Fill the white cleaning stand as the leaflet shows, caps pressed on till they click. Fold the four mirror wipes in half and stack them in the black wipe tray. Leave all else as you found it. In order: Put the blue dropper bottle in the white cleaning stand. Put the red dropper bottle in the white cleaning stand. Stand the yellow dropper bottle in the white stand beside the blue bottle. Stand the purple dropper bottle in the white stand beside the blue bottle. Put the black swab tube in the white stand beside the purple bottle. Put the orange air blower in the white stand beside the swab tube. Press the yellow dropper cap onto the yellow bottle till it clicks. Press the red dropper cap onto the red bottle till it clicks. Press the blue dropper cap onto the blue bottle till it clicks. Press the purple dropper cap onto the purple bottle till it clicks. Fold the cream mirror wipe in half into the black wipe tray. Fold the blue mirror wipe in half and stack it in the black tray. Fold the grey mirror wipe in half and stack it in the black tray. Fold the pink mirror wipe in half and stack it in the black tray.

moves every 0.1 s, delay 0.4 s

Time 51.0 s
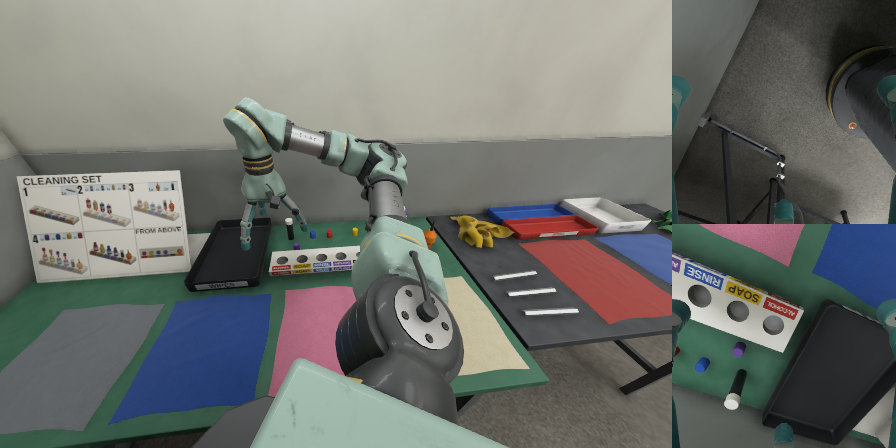C536 R462579361500600500400500500142t500418647i571541647m429541647e528543368 L357566192500600500535500594142t500582647i571459647m429459647e404517140 E431535

R543500503500507500500
R546501503500508500500
R548501503500508499500
R548501503500508499500
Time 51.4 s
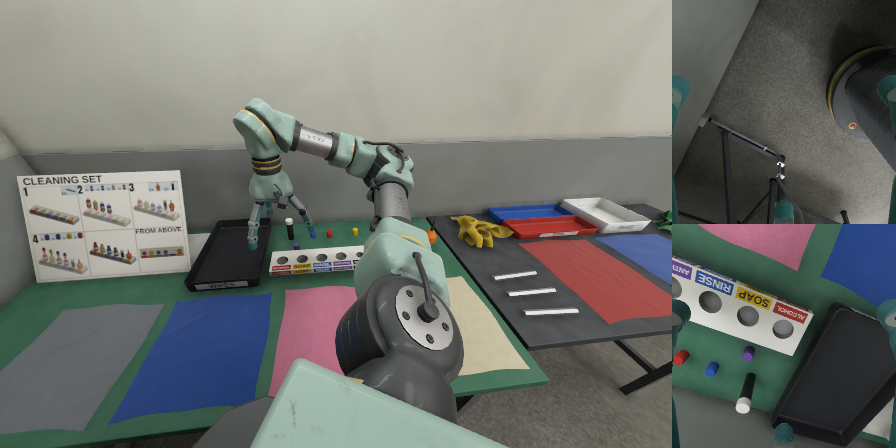C536 R469580361500600500400500504142t500418647i571541647m429541647e537546367 L357566192500600500535500594142t500582647i571459647m429459647e404517140 E431535

R548501503500508499500
R548501504500508500500e540508482 Le499500502
R548501504500508500500e543503479
R546500503500507500500e540497478
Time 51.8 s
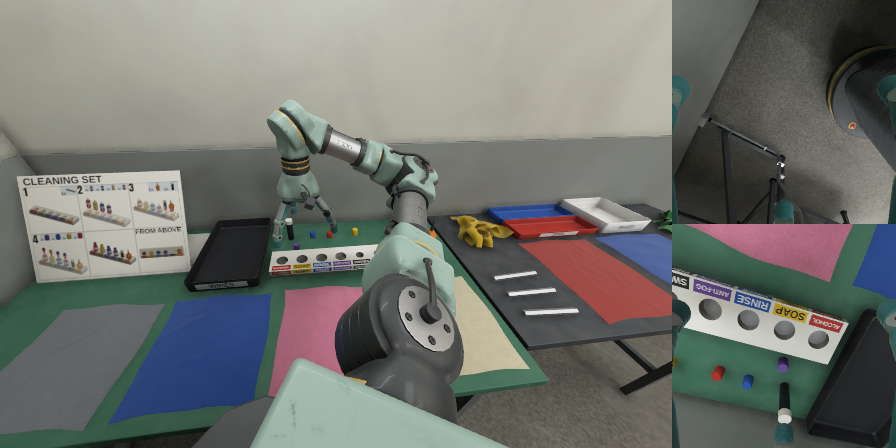C536 R485580363500600500401500513142t500418647i571541647m429541647e551552363 L357566192500600500535500594142t500582647i571459647m429459647e404517140 E431535

R541500502500506499500e535494479
R533500502500505499500e527495482
R524499501500504499500e520495487
R515499500500503500500e512497492
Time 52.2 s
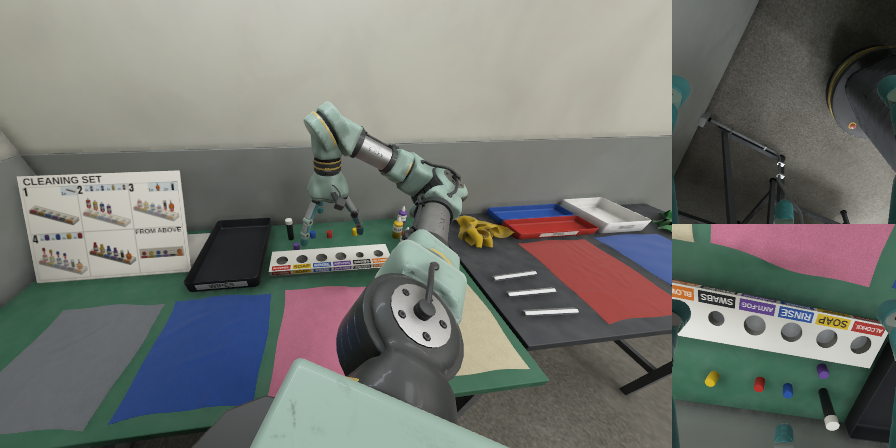C536 R502581365500600500403500523142t500418647i571541647m429541647e566554355 L357566192500600500535500594142t500582647i571459647m429459647e404517140 E431535

Re506498497
hold
R501499499
hold
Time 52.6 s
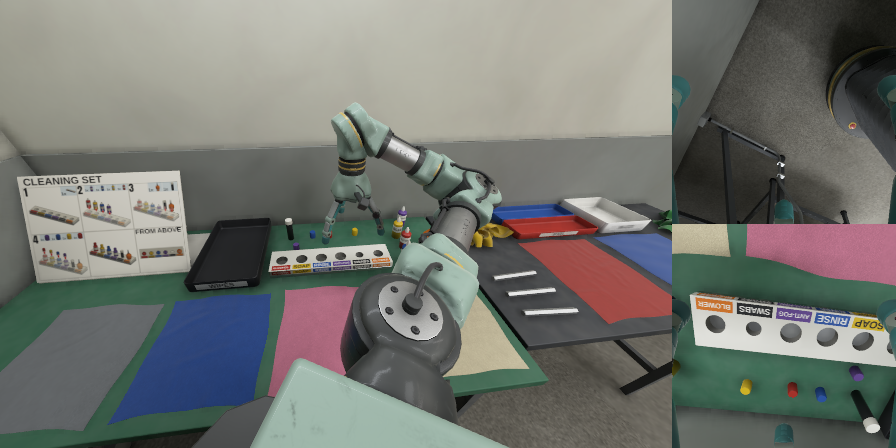C536 R513582366500600500404500529142t500418647i571541647m429541647e574553349 L357566192500600500535500594142t500582647i571459647m429459647e404517140 E431535

hold
hold
hold
R501497498
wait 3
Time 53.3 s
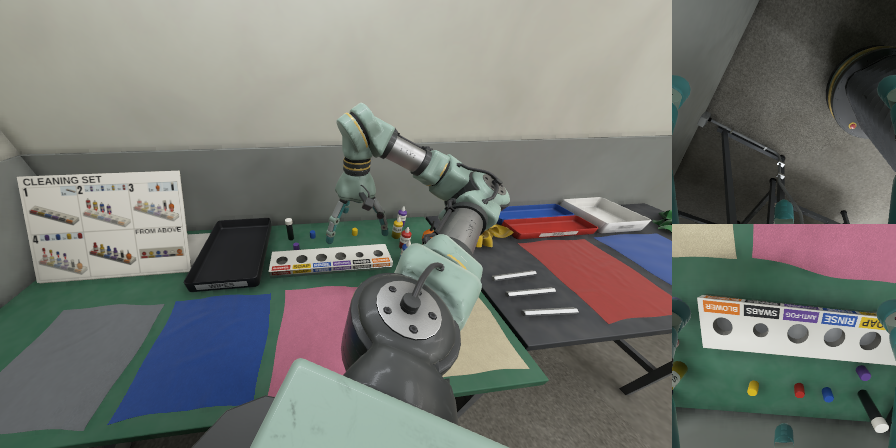C536 R514582366500600500404500530142t500418647i571541647m429541647e575553349 L357566192500600500535500594142t500582647i571459647m429459647e404517140 E431535

R508499499
R516500499500501500500e513494489 Le499500502
R527501499500502500500e523489479
R536501499500503500500e530485471
R544501499500503500500e533486465
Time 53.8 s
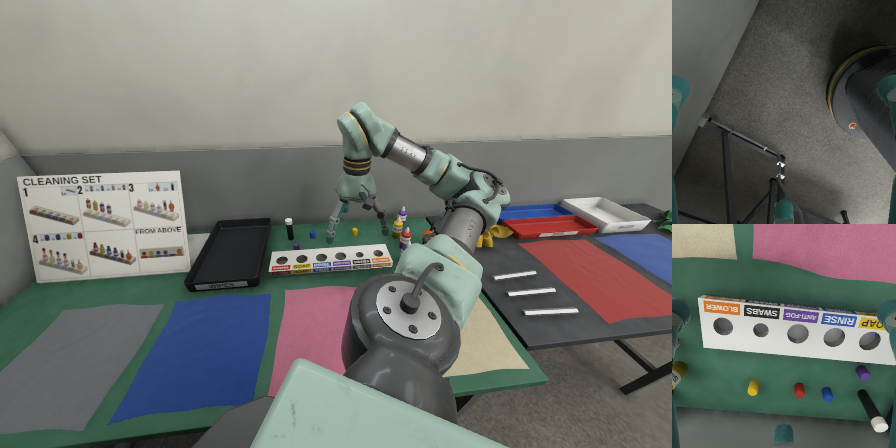C536 R514582366500600500404500530142t500418647i571541647m429541647e576552349 L357566192500600500535500594142t500582647i571459647m429459647e404517140 E431535

R548502499501503500500
R550503500501504500500
R551503500500504500500
R552502500500504500500
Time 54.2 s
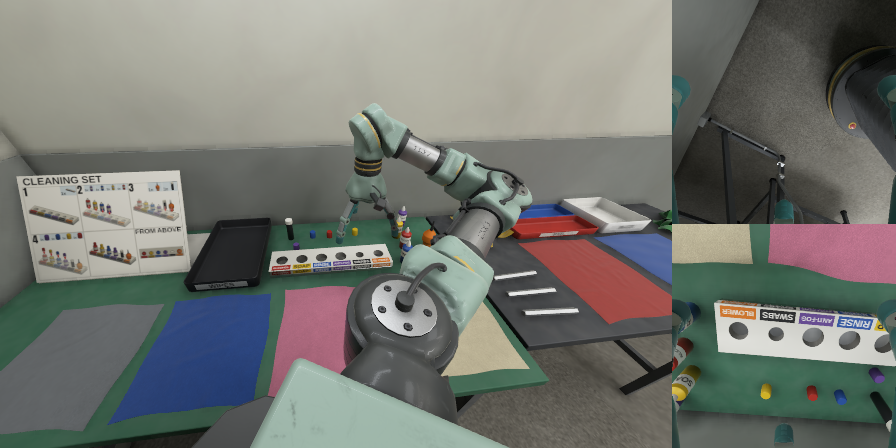C536 R524582366500600500405500532142t500418647i571541647m429541647e586548339 L357566192500600500535500594142t500582647i571459647m429459647e404516140 E431535

R551502499500503500500
R546502499500503500500
R540502499500503499500
R531501499
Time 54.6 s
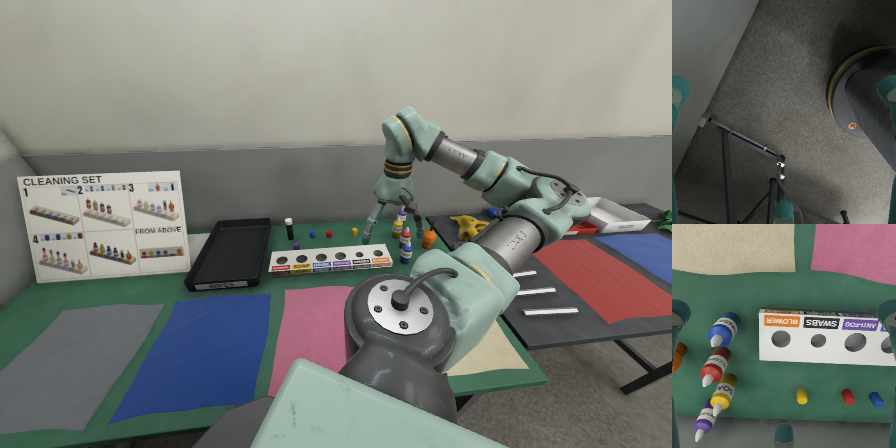C536 R541584366500600500407500536142t500418647i571541647m429541647e596547325 L357566192500600500535500594142t500582647i571459647m429459647e404517140 E431535

R522501499501502499500
R512500499e503504494
hold
R502499500500500500500
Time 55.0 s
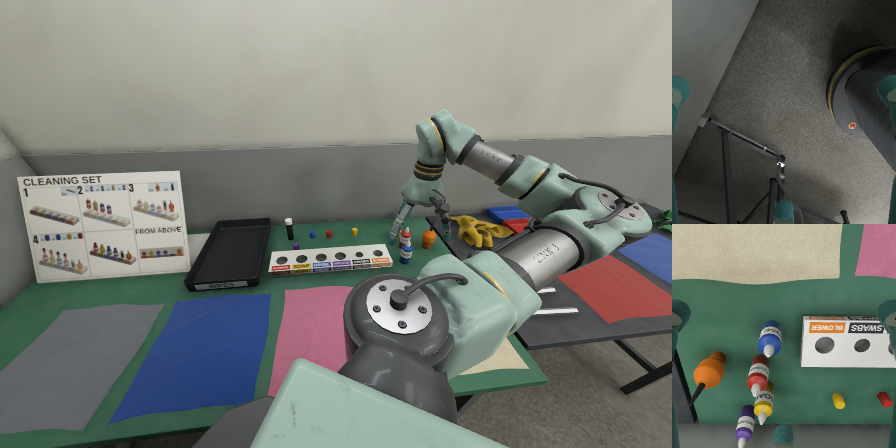C536 R557585367500600500408500540142t500418647i571541647m429541647e601545315 L357566192500600500535500594142t500582647i571459647m429459647e403517140 E431535

hold
hold
R500499500t500504500i497498500m503498500
R499499502t500512500i490494500m510494500
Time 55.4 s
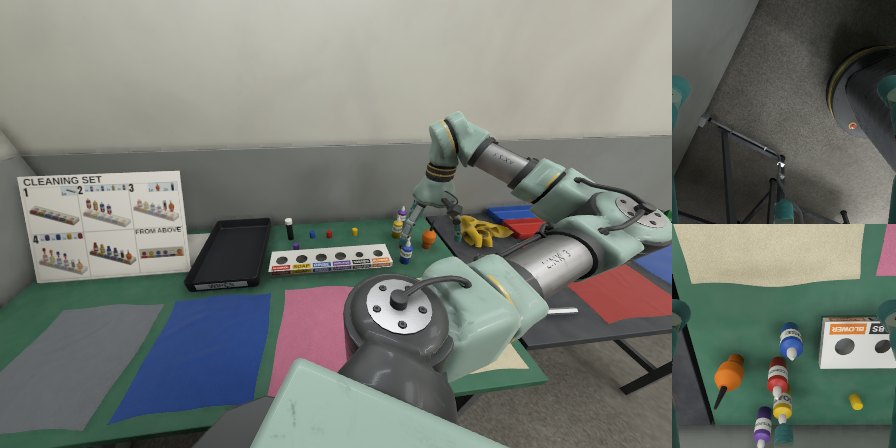C536 R561585367500600500409500541142t500418647i571541647m429541647e602546313 L357566192500600500535500594142t500582647i571459647m429459647e403517140 E431535

R499499505i490494500m510494500
R498500507t500510499i491495499m509495499
R498501508t500506500i491495500m509495500
R498501508t500505500i490495500m510495500
